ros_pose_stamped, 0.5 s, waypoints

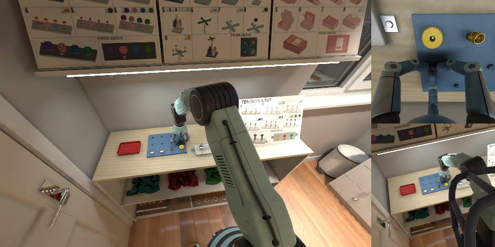R 566 -29 16, 1 0 -100, 73 68 0, 17, tips 0 -18 132, 14 8 132, -14 7 133. Base. Head -25 42. Camera 48 175 666, 67 -31 -67, -42 -91 0
pose: {position: {x: 0.5663, y: -0.0288, z: 0.0162}, orientation: {x: 0.397, y: 0.918, z: 0.000, w: 0.003}}
gripper: {position: 0.0169}
thumb: {thumb_x: 0.0000, thumb_y: -0.0175, thumb_z: 0.1324}
index: {index_x: 0.0141, index_y: 0.0083, index_z: 0.1323}
middle: {middle_x: -0.0136, middle_y: 0.0075, middle_z: 0.1326}
base: {forward: 0.0000, left: 0.0000, turn_left: 0.000}
head: {pan: -0.435, tilt: 0.732}

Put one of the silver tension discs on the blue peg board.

pose: {position: {x: 0.5664, y: -0.0289, z: 0.0161}, orientation: {x: 0.394, y: 0.919, z: 0.001, w: 0.003}}
gripper: {position: 0.0374}
thumb: {thumb_x: 0.0000, thumb_y: -0.0266, thumb_z: 0.1328}
index: {index_x: 0.0231, index_y: 0.0133, index_z: 0.1323}
middle: {middle_x: -0.0236, middle_y: 0.0135, middle_z: 0.1326}
base: {forward: 0.0003, left: 0.0005, turn_left: 0.001}
